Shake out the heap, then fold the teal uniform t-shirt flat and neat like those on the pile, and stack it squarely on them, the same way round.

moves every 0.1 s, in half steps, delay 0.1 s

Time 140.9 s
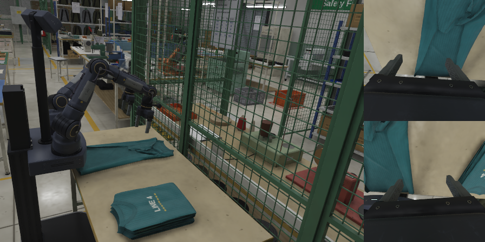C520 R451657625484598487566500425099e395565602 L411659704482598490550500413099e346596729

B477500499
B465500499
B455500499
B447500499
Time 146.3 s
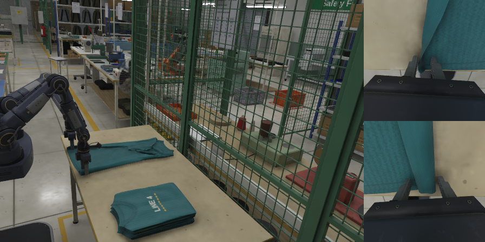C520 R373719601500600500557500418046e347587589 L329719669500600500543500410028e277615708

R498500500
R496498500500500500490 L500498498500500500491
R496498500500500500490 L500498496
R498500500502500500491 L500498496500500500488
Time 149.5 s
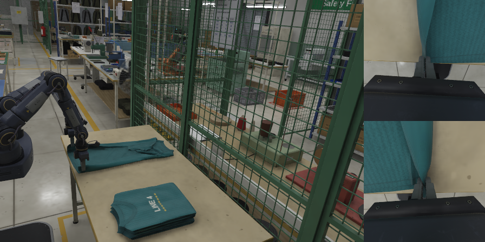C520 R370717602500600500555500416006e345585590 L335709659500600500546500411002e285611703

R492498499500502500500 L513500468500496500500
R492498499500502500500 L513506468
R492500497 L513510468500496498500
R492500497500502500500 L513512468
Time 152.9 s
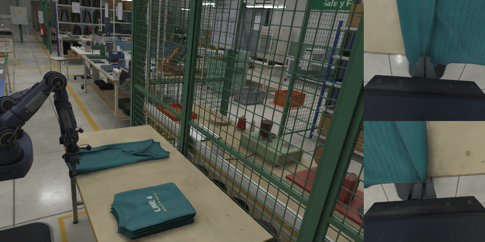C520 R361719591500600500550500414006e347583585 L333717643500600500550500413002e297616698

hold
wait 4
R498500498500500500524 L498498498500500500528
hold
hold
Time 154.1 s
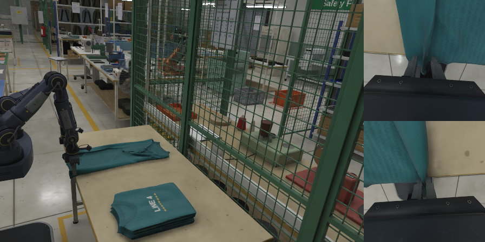C520 R361719591500600500550500414006e347583585 L333717643500600500550500413030e297616698

hold
hold
hold
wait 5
R498490502500500500503 L503494492500498500503
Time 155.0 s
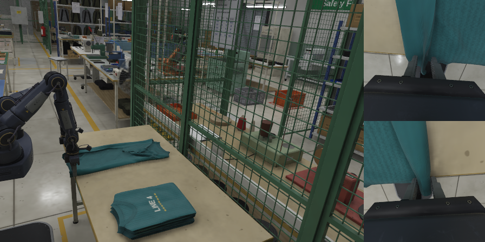C520 R361719591500600500550500414030e347583585 L333717643500600500550500413030e297616698

R495482509500500500505 L506492485500498500505
R493482511 L508492483
R491488513 L510492485
R492492515 L510492485e509508495
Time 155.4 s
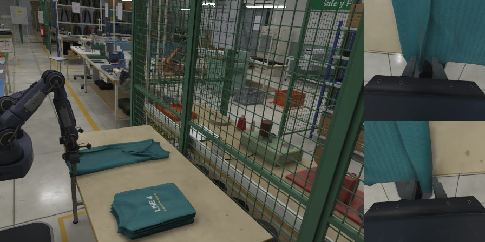C520 R360716593500600500550500413035e343581586 L335716640500600500551500414035e300616696

R490494517 L508494485e509508495
R490496517 L507496487
R490492519502500500503 L509492489500500500503
R497478512 L508478497
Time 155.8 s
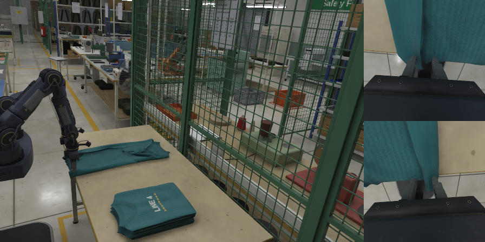C520 R359715597500600500550500414035e340580588 L337715637500600500551500414035e302617694

R505460506500502500509 L505458506500500500509
R512438503 L506438515
R521424504500500500516e457458475 L509424523500500502507e463460510
R528422503498498502500 L513420529498500504500e461466512
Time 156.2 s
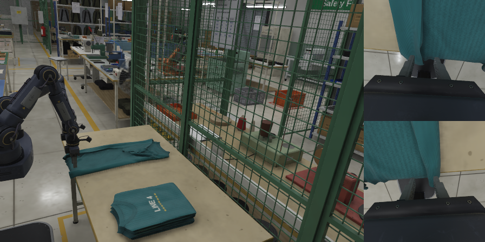C520 R360704599500600500549500413051e332572584 L339704640500600500551500414051e296609696

R533424504497500506506 L514424535497500506506
R537428506495500507500 L517430540497500506500
R545428507495500507506 L519430546497500506506
R549432507497500506500 L522432550497500506500e475486507
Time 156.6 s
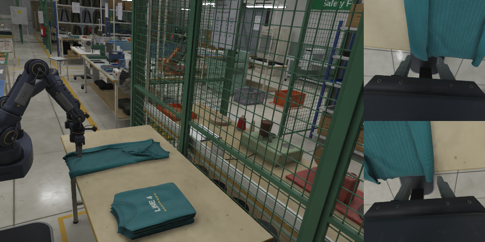C520 R368688600496600498550500413063e328567578 L342688648496600498551500414063e288602697

R555434506497500506506 L524432554497500506506e481492506
R559438508497500506500 L527436559497500506500e486494504
R561442509496500504505 L527442563497500506505
R561450509496500504500 L527448563497500506500
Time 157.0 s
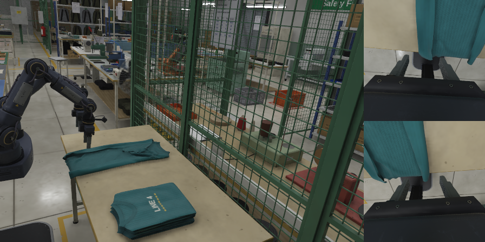C520 R381673602491599495550501413074e331568576 L348673661491599495550500414074e285600698

R557458508496500504500 L527456557498500504500
R547468505496500504500 L521470546498500504500
R535478504 L514480533
R518490502 L506488517
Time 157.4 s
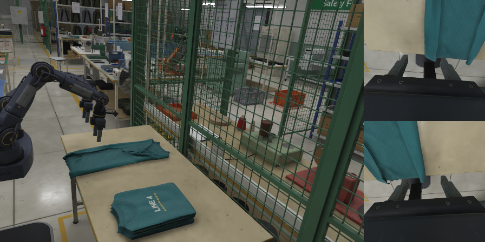C520 R393665604487599493550500413074e337572578 L354665672487599492550500414074e286600697

R504496500500500500503 L500494504500500500503
hold
hold
R498500498
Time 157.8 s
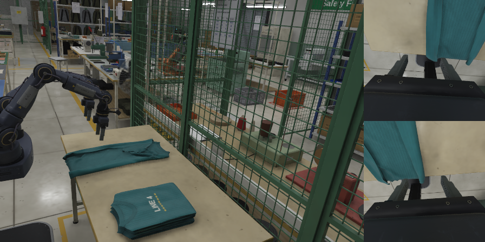C520 R395664604487599493550500413077e338572578 L354664674487599492550500414074e286600697

hold
hold
hold
B502500500
B510500501
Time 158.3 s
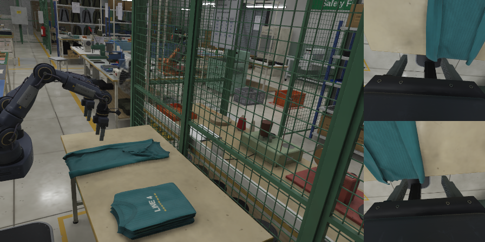C520 R394664604487599493550500413077e338572578 L354664674487599492550500414077e286600697

B520501501
B531501501
B540501502
B548502503
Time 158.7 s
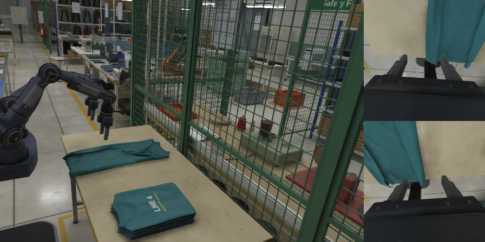C520 R403664610487599493550500413077e349572585 L363664679487599492551500414077e297600704

B553502503
B558502503
B560502503
B561502503
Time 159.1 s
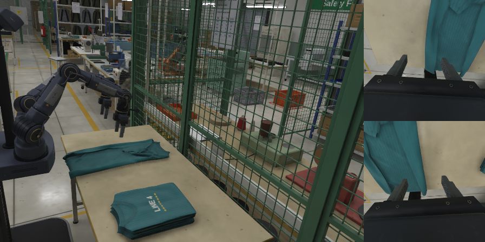C520 R424664624487599492551500414077e371572599 L383664693487599492551500414077e317600717

B559502503
B556502503
B551502503
B543502502
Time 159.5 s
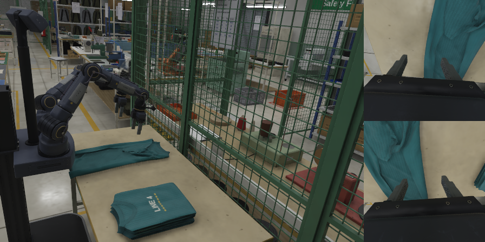C520 R446664638487599492552500414077e391572612 L404664707487599492552500415077e337600730

B535502501
B525501501
B514500501
hold
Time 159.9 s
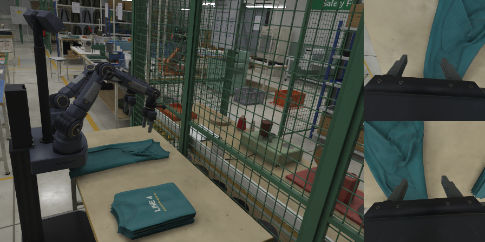C520 R457664646487599492552500415077e401572618 L415664715487599492553500415077e346600736

hold
hold
hold
R508506503502492500500 L510506501500508500500
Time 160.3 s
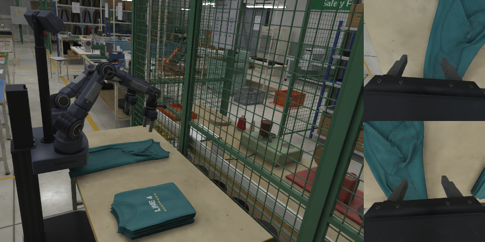C520 R457664646488599492552500415077e401572618 L415664715487599492553500415077e347600736

R513512507502484500496 L520510500500516498496
R521518512504476498500 L530518501502526496500
R528524517504470498494 L538524502501532494494
R530528517504468498500 L542526501501534494500
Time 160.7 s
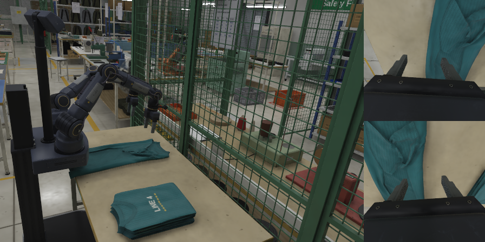C520 R461667648490599493564501423072e405576620 L421667715488599494539499408073e352604735

R528528517506468495500 L540528502501536494500
R528528517506468495500 L538528502501536492500e532536496
R526528517506466497495 L536528502501534492495e528536497
R528530519506466497500 L539530504501534494500
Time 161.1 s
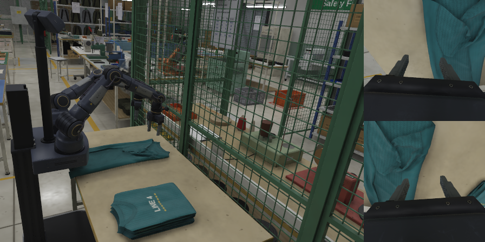C520 R468674653493600494581502441066e411581622 L430674716491600497513498401066e359611734

R526530517506468497500 L536530502501536494500
R524532517506468495500 L534530502501536494500
R524530517506468495496 L534530502501534494496
R524530517506466497500 L534532502501534494500
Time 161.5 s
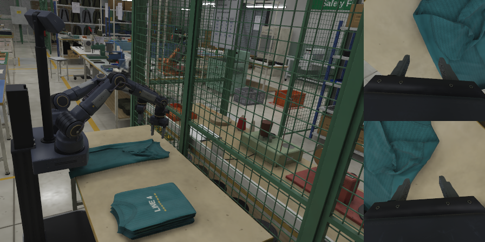C520 R474681657497600496593502464062e416587623 L438681716495600499486498401062e365616731

R524532515506466497500 L532532502499536494500
R522534516504468498500 L530532503499536494500
R520532516504468498496 L528532503501534494496
R520532516504466500500 L528534503500536496500e523540487
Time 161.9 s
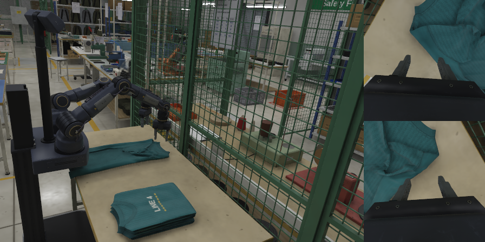C520 R480689661499600499599501489058e422594624 L446688717499600499459499409058e370622729

R520534514500464500500 L527534503500536500500
R518536516500464502500 L526536501500536500500
R518538516500464502496 L524536501500534500496
R516538514500464502500 L523538504498534500500
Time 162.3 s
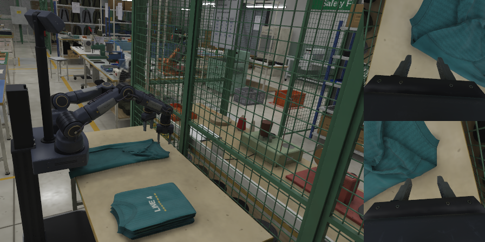C520 R484697664498600499599502516054e427605625 L452697718499600499436499423054e375630725

R514538515500464502500 L523538504498536500500
R513534511498468502500 L519534504500532500500
R511532511500472502497 L516530500500528500497
R509524507500478502500 L510522501500522500500
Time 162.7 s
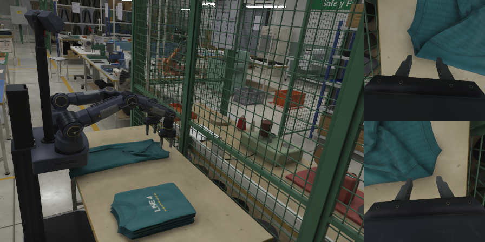C520 R488705668496600498591505541051e431617627 L457705719498600498419497442051e381636718

R505516506500484500500 L506516501500516500500
L502508500
R498500500500498500500
hold
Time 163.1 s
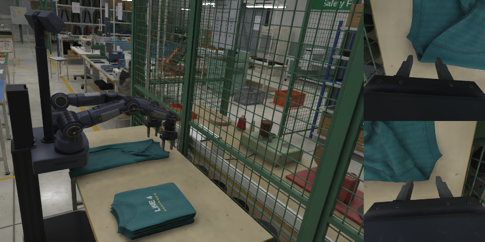C520 R489708669496600497587505550051e432621628 L459708719497600498414497450051e382638716

hold
R498512498 L498512500500502500500
R496526498500500502500 L498526500500502502500
R496530498 L498530498
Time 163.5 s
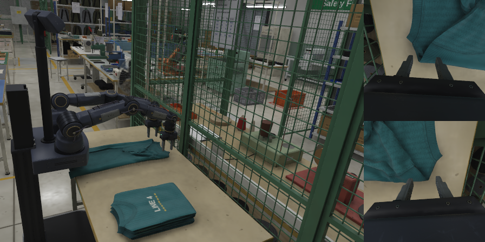C520 R489710669495600497587506550051e432624628 L459710719497600498413497451051e383640715

R496530496498500502500 L498530498498500502500
R496530496 L496530500
R496528496 L496528500
R496514498500502500500 L496516498500500500500
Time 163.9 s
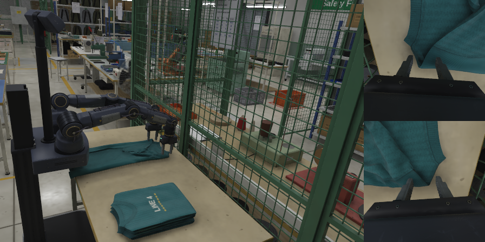C520 R489717669494600496586507550051e433630628 L459717719495600497413495451051e385644712

R496504498
R498498498500500500500
R498498498
hold
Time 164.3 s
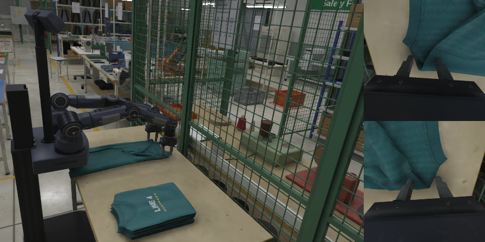C520 R489719669493600496587508549051e433631628 L459719719495600497413494451051e385645712

hold
hold
R496496498
hold
hold
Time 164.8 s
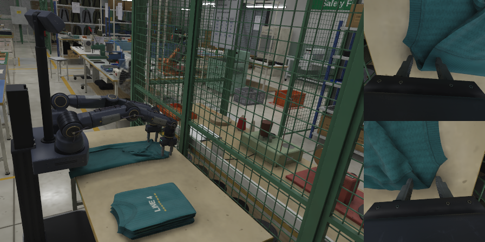C520 R488719669493600496587508549051e433630628 L459719719495600497413495451051e385645712

R496498498
L498498498
hold
R498500498 L498500498
R498502498 L496502498
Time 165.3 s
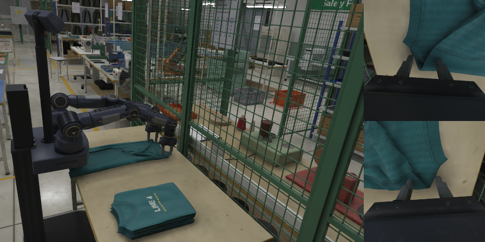C520 R488719669493600496587508549051e433630628 L459719719495600497413495451051e385645712

R496504498 L496504498
R496504498 L496506498
R496506496 L496506498
R498506496 L496504498
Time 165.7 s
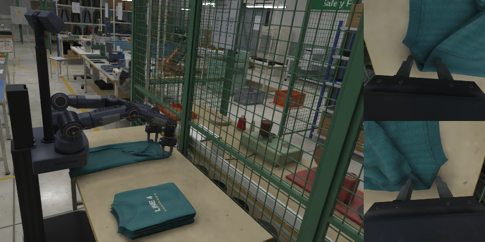C520 R488720669493600496587508549051e433631629 L459720719495600497413495451051e385645712

R498504498500500500492 L496504498500500500490
L498506498500500500490
R496502498 L498506498500500500490
R498504498
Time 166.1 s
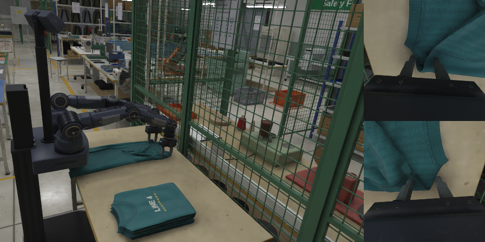C520 R488721669493600496587508549044e433632629 L459721719495600497413494451042e385646711

R498504498500500500497
R498504498500500500490 L496504498
hold
R498504498500500500509
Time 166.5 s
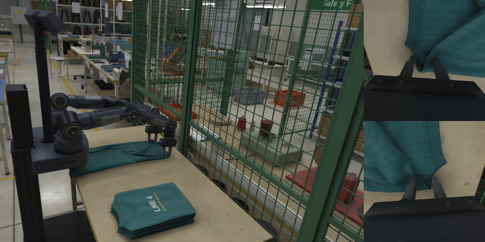C520 R488721669493600496587508549034e433633629 L459721719495600497413494451041e385646711

hold
hold
hold
hold
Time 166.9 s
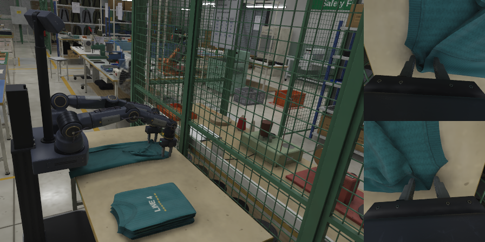C520 R488721669493600496587508549043e433633629 L459721719495600497413494451041e385646711

R496504496500500500490 L498504498500500500490
R496504496500500500490 L498504498500500500490
R496504496500500500490 L498504498500500500490
hold
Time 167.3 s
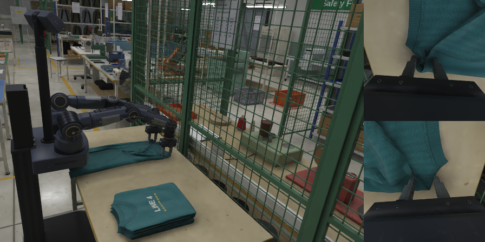C520 R488721669493600497587507549043e433632628 L459721719495600497413494451032e386646710

L498504500502500500503
R498504498
R498506498500500500490 L498504500500500498490
R498506498500500500490 L498504500500500498500
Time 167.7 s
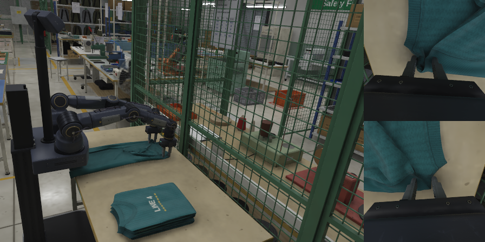C520 R488721669493600496587508549033e433632628 L459721719495600497413494451035e386646710

R498504498500500500490
hold
hold
hold
R500506498500500498490 L498504500502500500490
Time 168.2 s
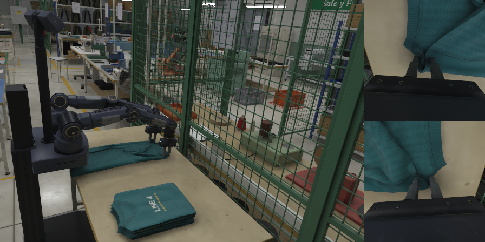C520 R488721669493600496587508549024e433633629 L459721719495600497413494451025e386646710

R500506498500500498490 L498504500502500500490
R498506498500500500490
R498504498
hold
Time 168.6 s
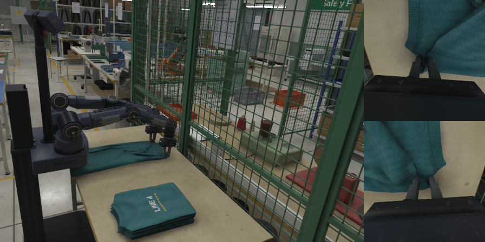C520 R488721669493600496587508549015e433633629 L459721719494600497413494451016e386646710

hold
R498506498500500498494 L498504500500500498492
hold
R498504498502500500494
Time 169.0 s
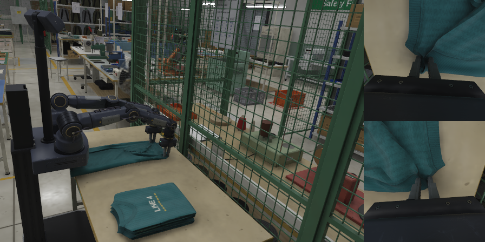C520 R488721669493600496587508549009e433632629 L459721719495600497413494451012e386646710

hold
R498504498500500500500
hold
R498506498500500500495 L496504500
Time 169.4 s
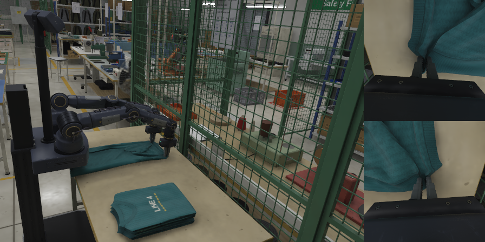C520 R488721669493600496587508549009e433632629 L459721719495600497413494451009e386646710

hold
L498504500
hold
R496504496
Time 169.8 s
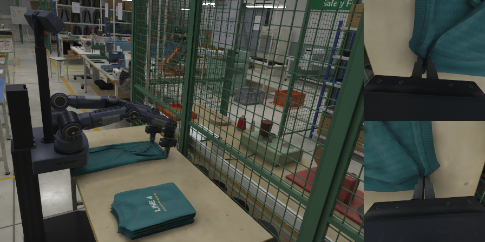C520 R488721669493600497587508549003e433633629 L459721719495600497413494451009e385646711

hold
R498506496500500500490
hold
R496504496
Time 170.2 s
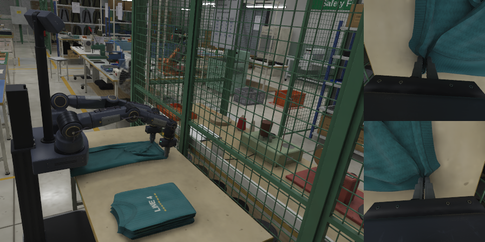C520 R488721669493600497587508549002e433632628 L459721719495600497413494451008e385646711

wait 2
R496506496 L496506500
hold
L498504500
hold
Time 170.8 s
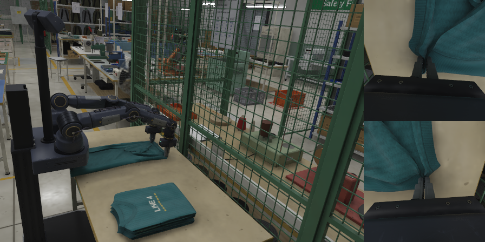C520 R488721669493600497587507549002e433632628 L459721719495600497413494451008e385646711

hold
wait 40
R494498497 L494498499
R491490493500500498500 L492490497502498498500
R489480491502500496500 L487480493
